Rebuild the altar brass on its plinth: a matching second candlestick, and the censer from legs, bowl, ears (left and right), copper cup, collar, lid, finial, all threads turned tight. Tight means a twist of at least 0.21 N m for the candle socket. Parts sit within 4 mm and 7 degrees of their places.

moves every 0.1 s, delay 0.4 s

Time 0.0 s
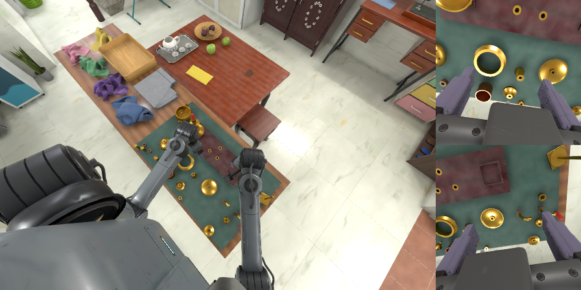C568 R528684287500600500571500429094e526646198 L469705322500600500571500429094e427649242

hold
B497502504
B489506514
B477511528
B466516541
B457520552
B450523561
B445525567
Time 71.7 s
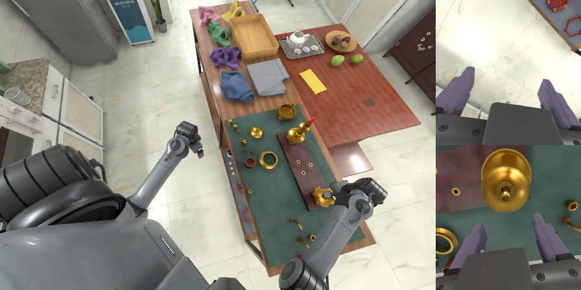C569 R623695262500600500527500404069e556638200 L472706322500600500570500428094e429649242

R459519506500482500500
R459519506500483500500
R460519505500483500500
R460519505500483500500
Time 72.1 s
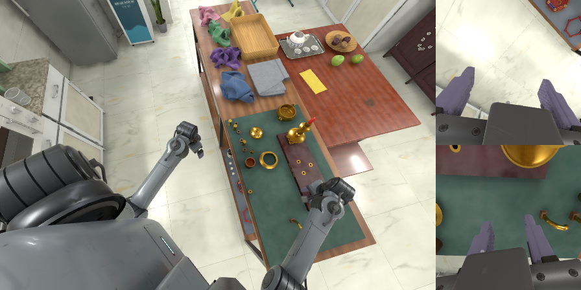C569 R604703264500600500549500413042e546644195 L472706322500600500570500428094e429649242

R459519505500482501500
R460518506500482501500
R460519506500483500500
R460519505500483500500
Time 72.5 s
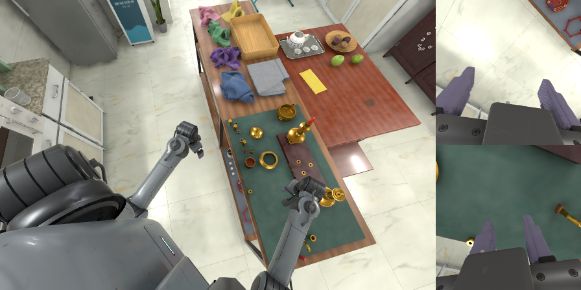C569 R586711267500600500571499429043e538647190 L472706322500600500570500428094e429649242

R462518504500484500500
R465516504501486501500
R470514504501490501500
R475511504500494500500
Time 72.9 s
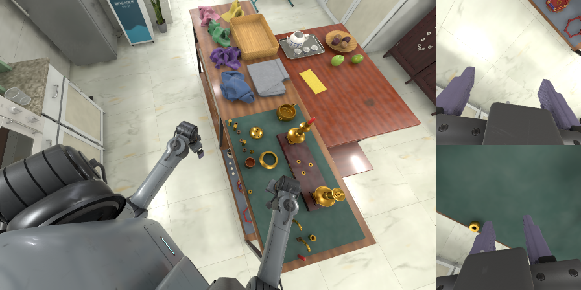C569 R568720269500600499587499451043e533648187 L472706322500600500570500428094e429649242

R484507503500497500500
R491504502
R496502500
hold
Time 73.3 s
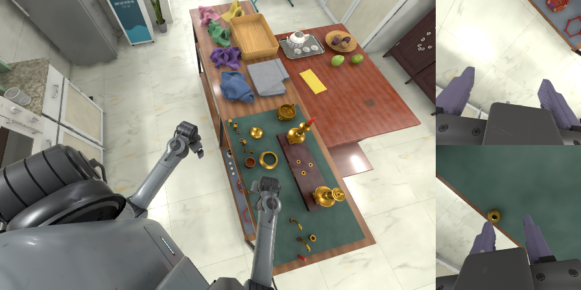C569 R552727271500600500595500470043e530649186 L472706322500600500570500428094e429649242

hold
R500506500
R499512500
R499518500
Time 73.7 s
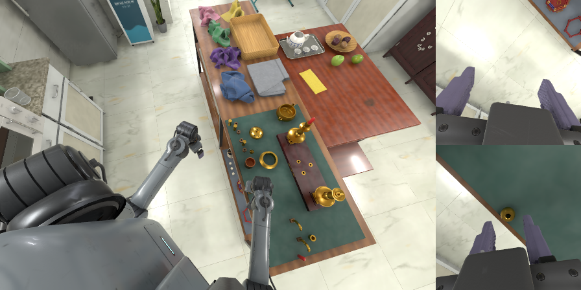C569 R547729272500600500596500473043e529649187 L472706322500600500570500428094e429649242

R500521500
R500517500
R500510500500500500460
R500505500500500500460
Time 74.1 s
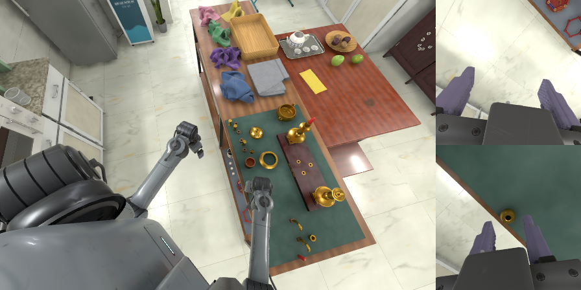C569 R547732272500600500596500473043e530649188 L472706322500600500570500428094e429649242

R500502500500500500460
hold
R500500500500500500460
hold
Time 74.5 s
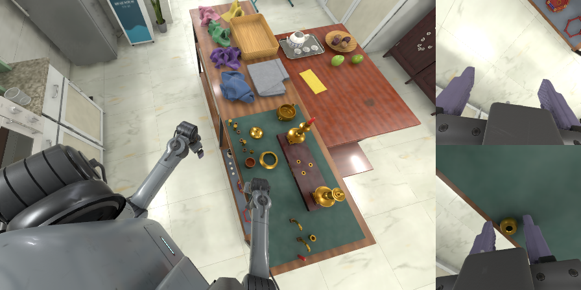C569 R547739272500600500596500473043e531648191 L472706322500600500570500428094e429649242

hold
hold
hold
R501494500
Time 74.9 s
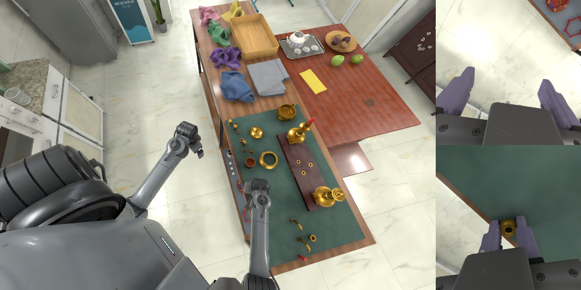C569 R547740272500600500596500473025e531648191 L472706322500600500570500428094e429649242

R503487500
R513480498500501500500
R524475497500502500500
R535472497500504500500
R541472497500506500500
R544473497500508500500
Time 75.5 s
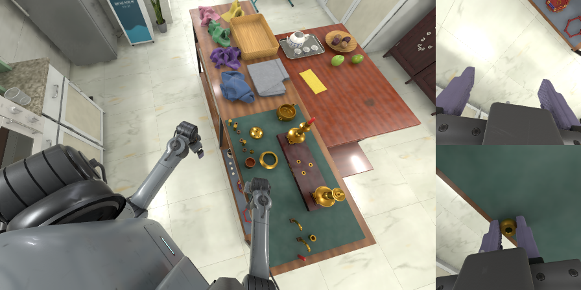C569 R548737272500600500596500473025e531648190 L472706322500600500570500428094e429649242

R544473497499509500500
R544473497499508500500
R544473497500508500500
R544473496500508499500
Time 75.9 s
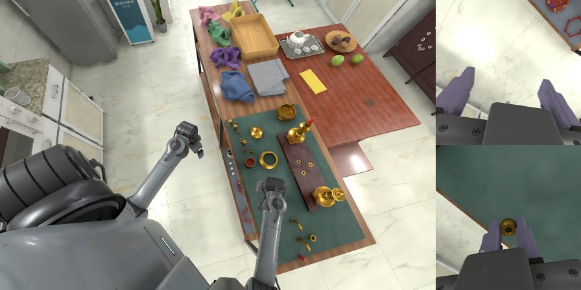C569 R562725270500600500594500467025e532649187 L472706322500600500570500428094e429649242

R543473496500508499500
R543473496500509500500
R544473497500509500500
R544473497500508500500
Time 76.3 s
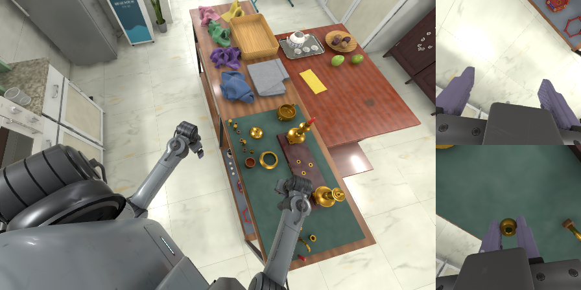C569 R581713269499600500589501455025e537647191 L472706322500600500570500428094e429649242

R544473496499508500500
R544473496499508500500
R544473497500508500500
R543473497500508499500
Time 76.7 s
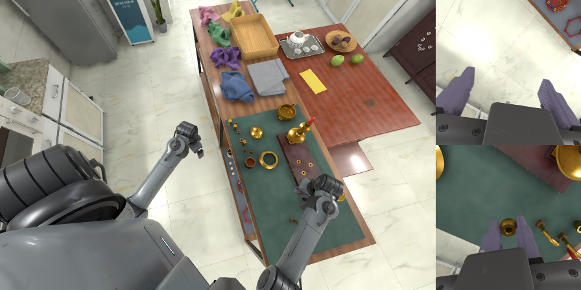C569 R601701267500600500583501444025e545644196 L472706322500600500570500428094e429649242

R542474497500507499500
R536479497500505500500
R528486497
R516495498
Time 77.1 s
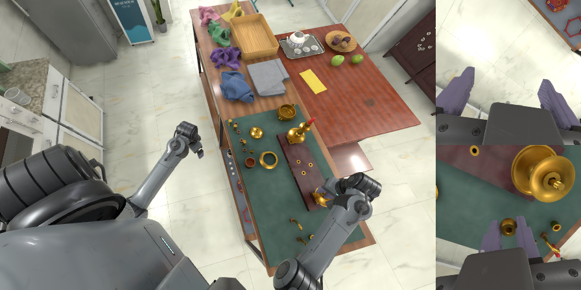C569 R620689265499600500575501434025e556637202 L472706322500600500570500428094e429649242

R507502500
R502503500
hold
hold
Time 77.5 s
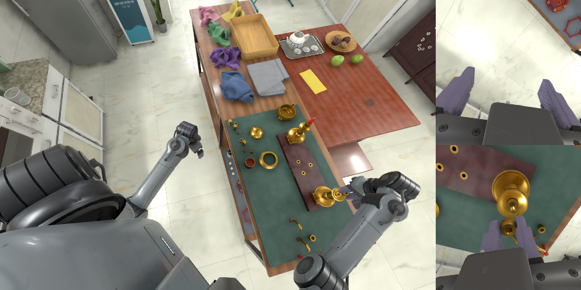C569 R636680264499600500570500428025e567629206 L472706322500600500570500428094e429649242

R500505500
R500511500
R500513500
R500512500
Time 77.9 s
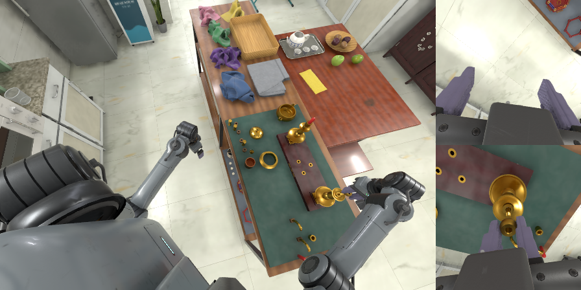C569 R638681264499600500570500428025e569628206 L472706322500600500570500428094e429649242

R500509500
R500507500
hold
hold
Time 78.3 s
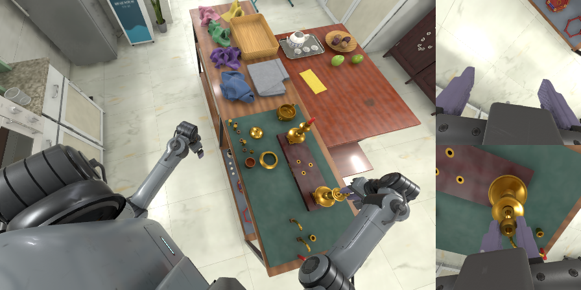C569 R638684264499600500570500428025e569628206 L472706322500600500570500428094e429649242

hold
R500507500
R500514500
R500514500
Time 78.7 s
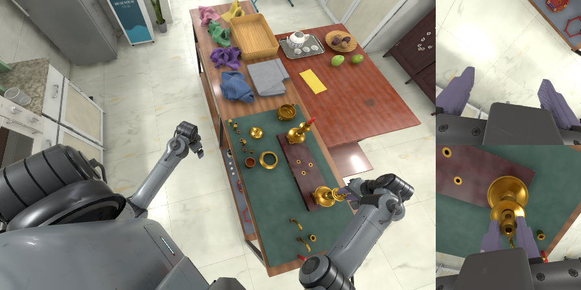C569 R638688264499600500570500428025e569628206 L472706322500600500570500428094e429649242

R500510500501501499511
R500505500
R500502500500500500500
hold
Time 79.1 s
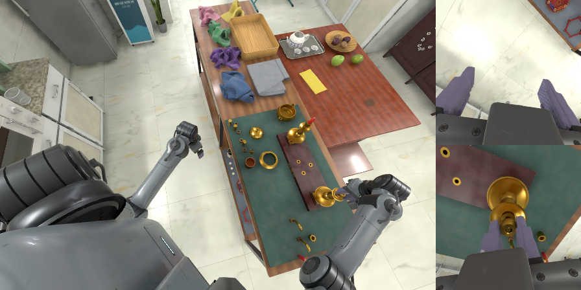C569 R638691264499600500570500428025e569627206 L472706322500600500570500428094e429649242

hold
hold
hold
hold
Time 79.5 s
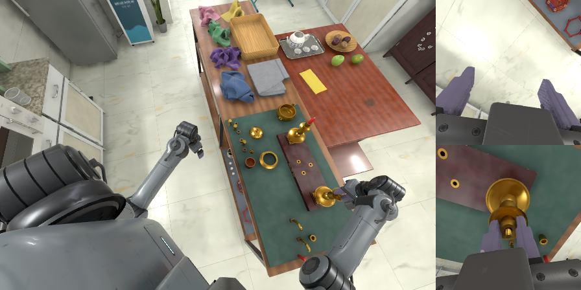C569 R638693264500600500569500428025e569628206 L472706322500600500570500428094e429649242

hold
hold
hold
hold
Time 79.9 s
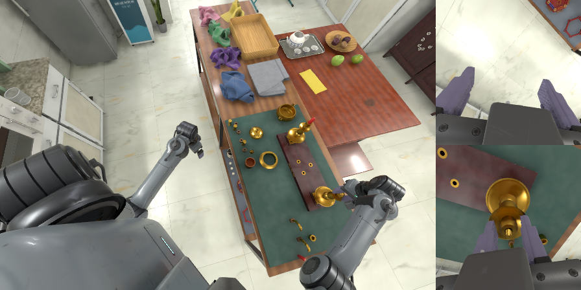C569 R638694264500600500569500428036e569627206 L472706322500600500570500428094e429649242

R500495500
R499490498
R496492489500499500500
R491497477500498500500
R487503466500494500500
R485509460500490500509
R485517459500488500500
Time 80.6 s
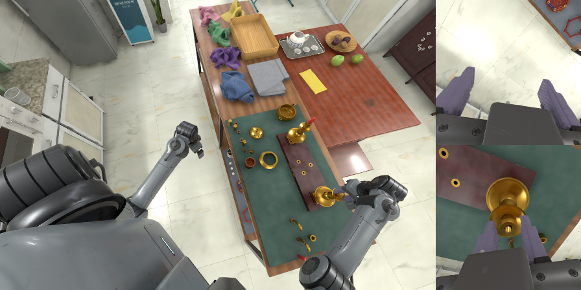C569 R638691264500600500569500428036e569628205 L472706322500600500570500428094e429649242

R485523460499487500500
R485528462499487500500
R486533464500487500500
R488537467500487500500
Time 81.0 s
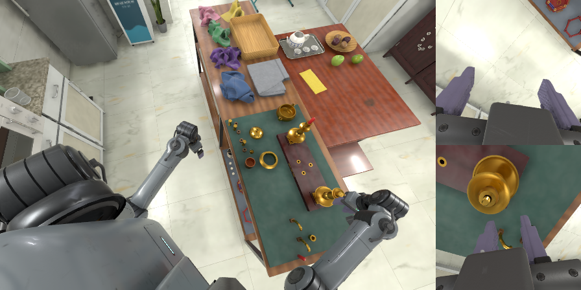C569 R633692250500600501576500435036e560638196 L472706322500600500570500428094e429649242

R489538470500488500500
R490537473500488500500
R490534474500489500500
R492528479500492500500
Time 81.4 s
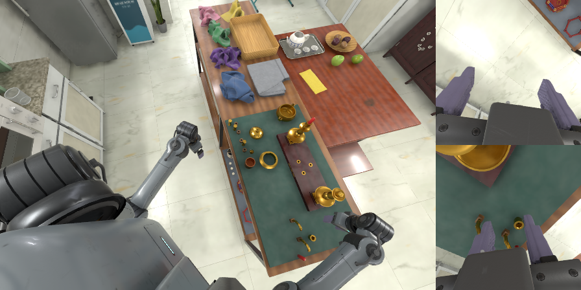C569 R626704233500600500587500451045e550645185 L472706322500600500570500428094e429649242

R494522484500495500500e501500486
R497514490
R498508494
hold
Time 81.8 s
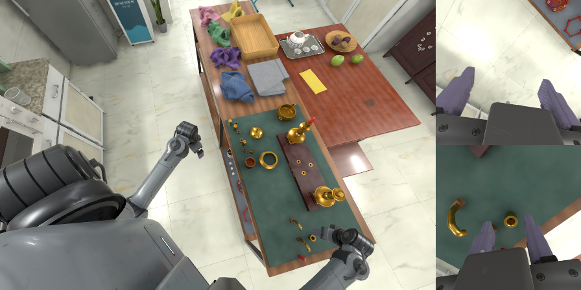C569 R621720220500600500595500468045e546648175 L472706322500600500570500428094e429649242

hold
R500500500
hold
R500500500
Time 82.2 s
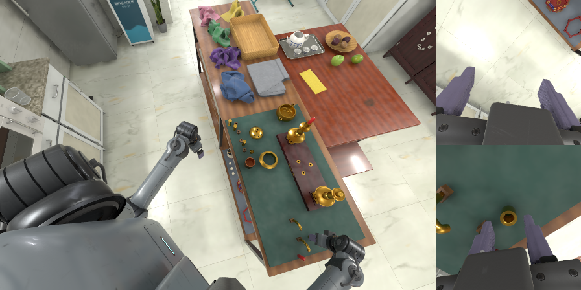C569 R620728215500600500596500472045e546648171 L472706322500600500570500428094e429649242

hold
R501503500
R501509500
R500515500
R500520501500499500500
R500520500
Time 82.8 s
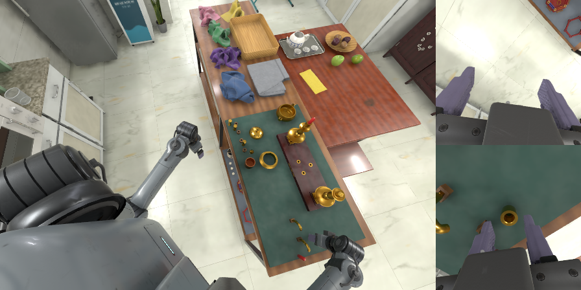C569 R619728215500600500596500472045e546648171 L472706322500600500570500428094e429649242

R501513500500500500500
R500507499500500500460
R500503500500500500460
R500501500500500500460
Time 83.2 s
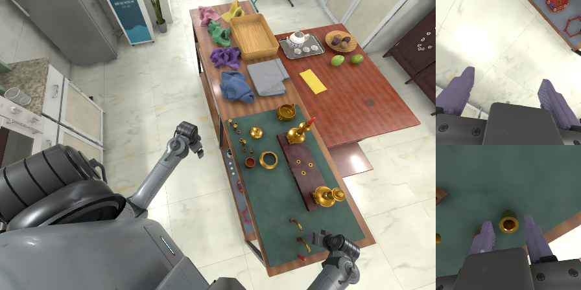C569 R620734215500600500596500473045e549647171 L472706322500600500570500428094e429649242

R500500501
R499500500500500500464
hold
R500500500
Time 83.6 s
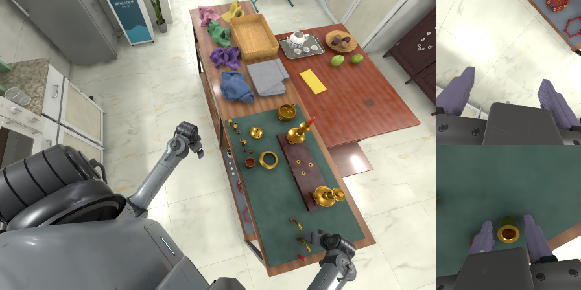C569 R620738215500600500596500473045e551646171 L472706322500600500570500428094e429649242

hold
hold
hold
hold
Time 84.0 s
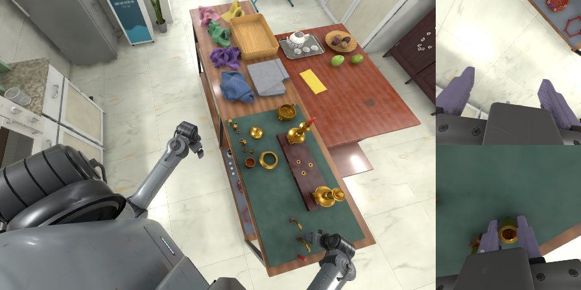C569 R620738215500600500596500473027e551646171 L472706322500600500570500428094e429649242

R500494500
R501486501
R502474505
R504465510500497500500
R507463517500487500500
R510464524500477500500
R512465529500471500500
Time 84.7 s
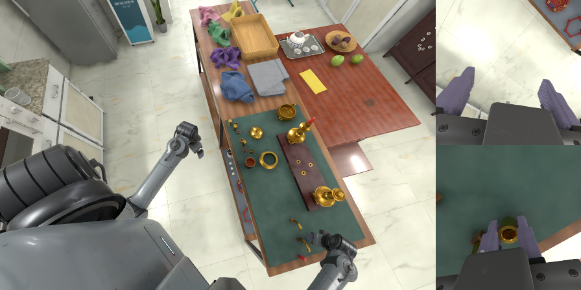C569 R620735215500600500596500473027e550647171 L472706322500600500570500428094e429649242

R512466532500467501500
R512467533500466501500
R512467533500466500500
R512466532500466500500
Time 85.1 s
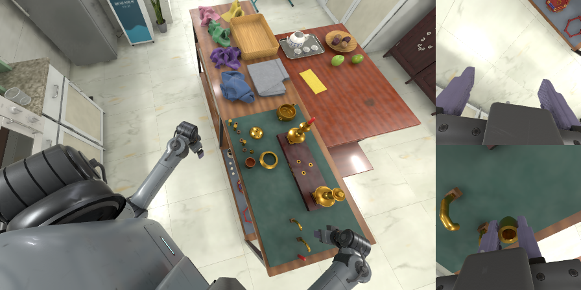C569 R622720223500600500600500491027e550646175 L472706322500600500570500428094e429649242

R512466532500466500500
R513467533500466500500
R513467532500466500500
R512468530500468500500
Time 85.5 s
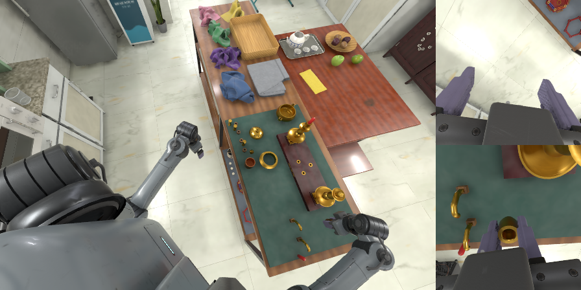C569 R628705237500600500591500542027e560641186 L472706322500600500570500428094e429649242

R511471528500472501500
R509476524500480501500
R508481520501489500500
R504491514501495500500
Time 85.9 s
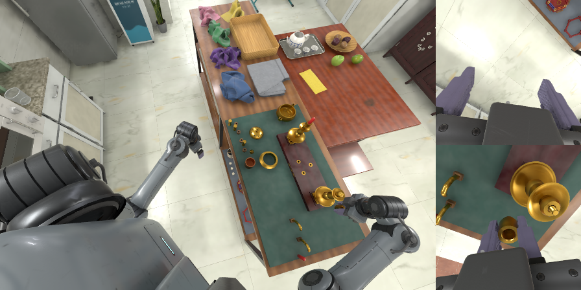C569 R633690251500600500557500582027e570631198 L472706322500600500570500428094e429649242

R502500507
R501502502
hold
hold
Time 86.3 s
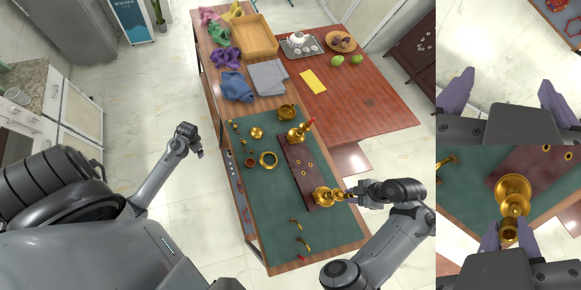C569 R638679262500600500529500596027e579619206 L472706322500600500570500428094e429649242

R500507500
R500514500499500499500
R500515500
R501512501
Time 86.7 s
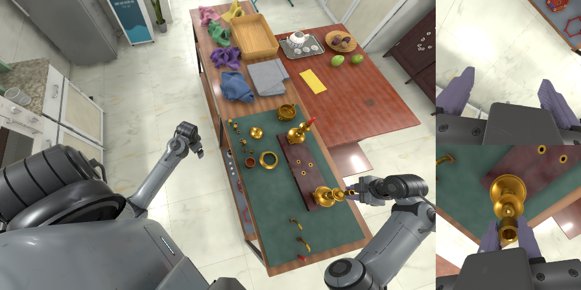C569 R638679264499600500527500596027e580617206 L472706322500600500570500428094e429649242

R501510501
R500508500
hold
hold
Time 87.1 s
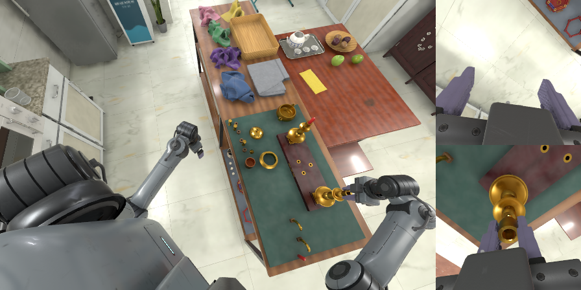C569 R638685264500600499527501596027e581618205 L472706322500600500570500428094e429649242

hold
R500502500500513500500
R500502500500528500500
R500502500500540500500
R500502500500549500500
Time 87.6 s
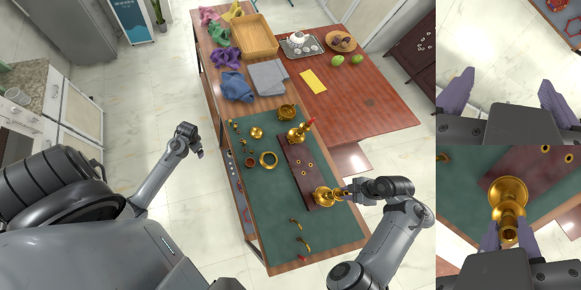C569 R638687264500600500527500596027e581617205 L472706322500600500570500428094e429649242

R500502500500553500500
R499502500500553499500
R499502500500553499500
R500502500501553500500
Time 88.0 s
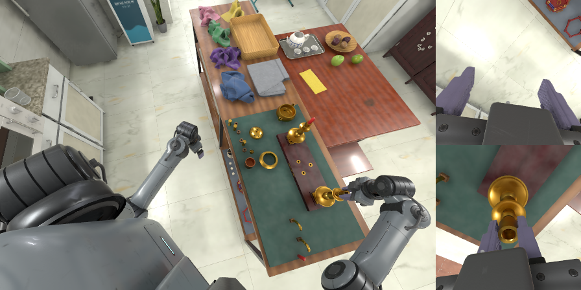C569 R638687264500600500560501580027e578620205 L472706322500600500570500428094e429649242

R500502500500553500500
R500502500500553499500
R500502500500553499500
R500502500500553500500
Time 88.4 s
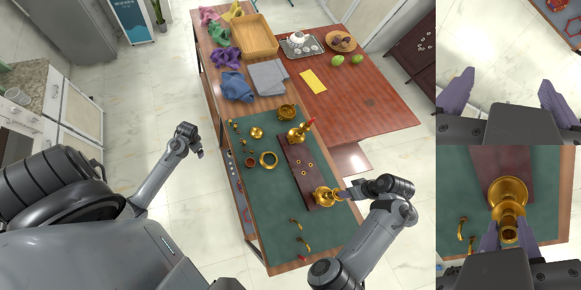C569 R638687264500600500599500513027e573625205 L472706322500600500570500428094e429649242

R500502500500553500500
R500502500500553499500
R500502500500553499500
R500502500500553500500
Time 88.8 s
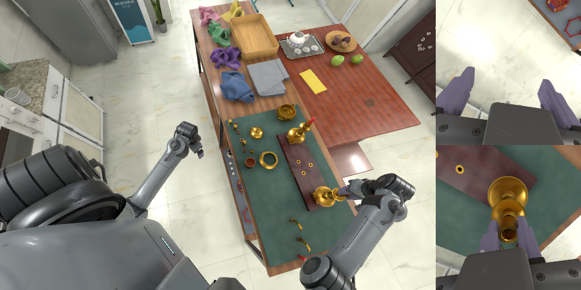C569 R638687264500600500578500438027e569627206 L472706322500600500570500428094e429649242

R500502500500553500500
R500502500500553499500
R500502500500553499500
R501502500500553500500
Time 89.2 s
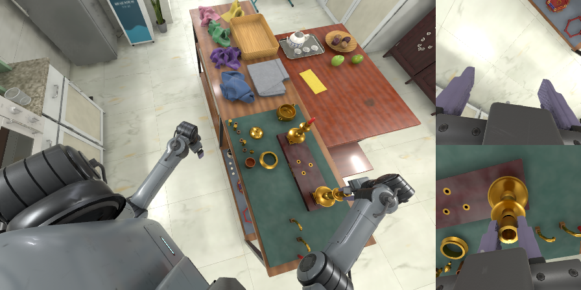C569 R638687264500600500510500401027e568627208 L472706322500600500570500428094e429649242

R501502500500553500500
R500502499500553499500
R500502499500553499500
R501502499500553499500
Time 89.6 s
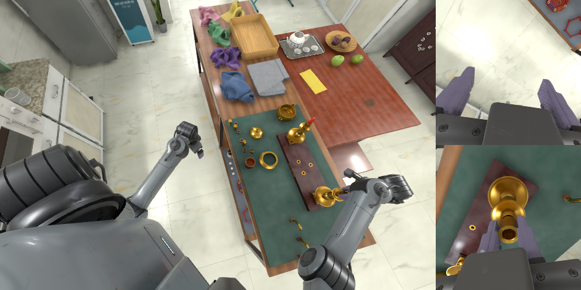C569 R638687264500600500436500423027e568624212 L472706322500600500570500428094e429649242

R501502500500553500500
R500502499500553500500
R500502499500553499500
R500502499500553499500
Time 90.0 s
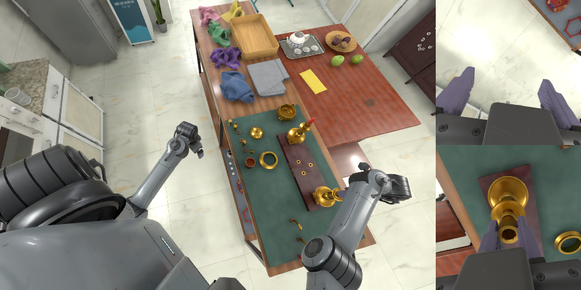C569 R638687264500600500400500493027e569617219 L472706322500600500570500428094e429649242

R500502499500553500500
R500502499500551500500
R500502500500544500500
R500502500500534500500e503496501
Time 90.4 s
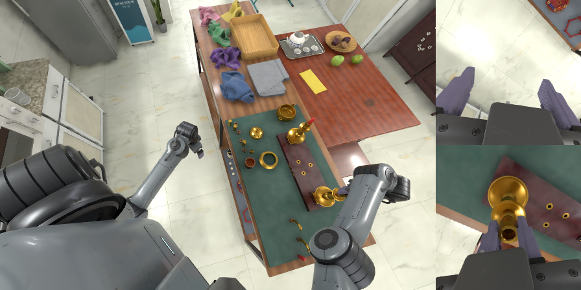C569 R638687264500600500425500566027e571610224 L472706322500600500570500428094e429649242

R500502500500519500500
hold
hold
R500502500500500500512
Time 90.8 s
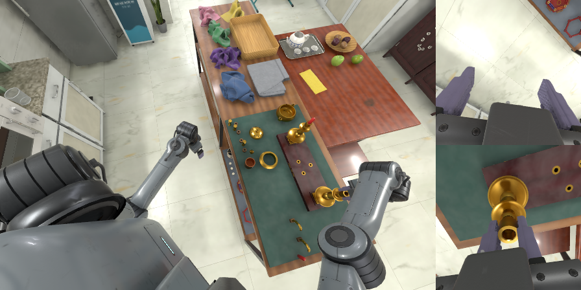C569 R638687264500600500490500599027e573604226 L472706322500600500570500428094e429649242

hold
hold
hold
hold
hold
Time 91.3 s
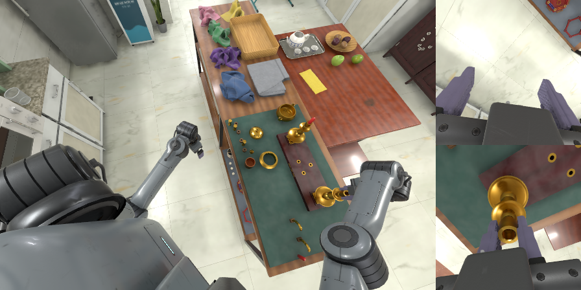C569 R638687264500600500506500600027e573604227 L472706322500600500570500428094e429649242

R500500500500498500500
R499500500500488500500
R500500500500475500500
R500500501500462500500
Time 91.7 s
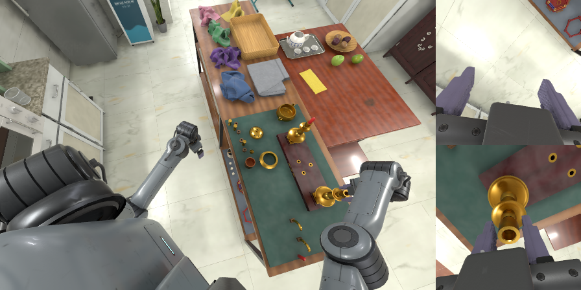C569 R638687264500600500506500600039e574604226 L472706322500600500570500428094e429649242

R500500500500454500500
R500501500500451500500e494514494
R500500500500451500500
R499500499500451501500
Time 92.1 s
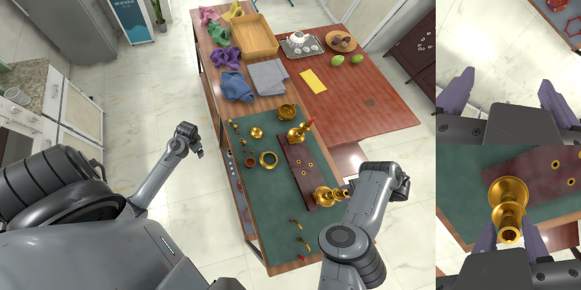C569 R638687264500600500487501599039e573605226 L472706322500600500570500428094e429649242

R500500500500450501500
R501500500501450500500
R500501500501451500500e495519487
R499501500500451500500
